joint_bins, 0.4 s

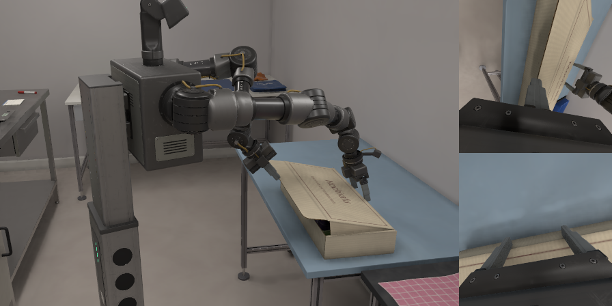R joints 87 4 -125 41 -54 8 -26, 733 -201 81, 28 -9 -95, -30 -95 0, 100. L joints 100 -19 -122 113 -71 -41 117, 453 -71 146, 61 -20 -77, 73 -23 64, 0. Torso joints 788. Base. Camera -361 -1350 776, 42 84 -34, 90 -44 -1

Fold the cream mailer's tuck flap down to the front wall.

128 128 128 127 128 128 128 233 122 137 133 116 141 148 101 3 128 128 128 128
